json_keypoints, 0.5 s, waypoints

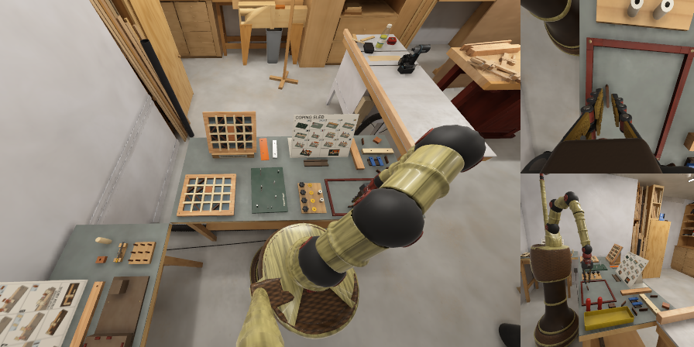R 267 -449 922, 0 0 -100, 100 -7 0, 17. Base. Camera 39 172 1891, 49 -11 -87, -22 -98 0
{"arm": {"points": [266.8, -448.9, 1042.1, 248.2, -447.7, 922.1, 285.5, -450.5, 922.1]}, "base": [0.0, 0.0, 0.000]}

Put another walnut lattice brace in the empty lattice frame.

{"arm": {"points": [266.1, -461.0, 1006.1, 247.6, -459.9, 886.1, 284.9, -462.7, 886.2]}, "base": [0.0, 0.1, -0.001]}
